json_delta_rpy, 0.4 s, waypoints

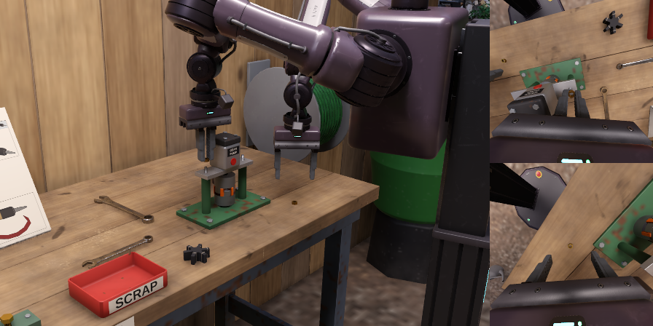R 310 -79 83, 0 0 -100, 89 45 0, 76. L 464 101 161, 0 0 -100, 55 84 0, 12. Base. Camera -168 1164 578, 42 -84 -33, -89 -45 1

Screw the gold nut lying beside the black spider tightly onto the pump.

{"right": {"position": {"x": -2.6, "y": -2.7, "z": -14.8}, "rotation": {"roll": 0.2, "pitch": -0.3, "yaw": 6.6}}, "left": {"position": {"x": 2.7, "y": -5.2, "z": -10.7}, "rotation": {"roll": 0.3, "pitch": -0.3, "yaw": 0.8}, "grip": 0.00}, "base": {"forward": 0.0, "left": 0.1, "turn_left": 0.0}}
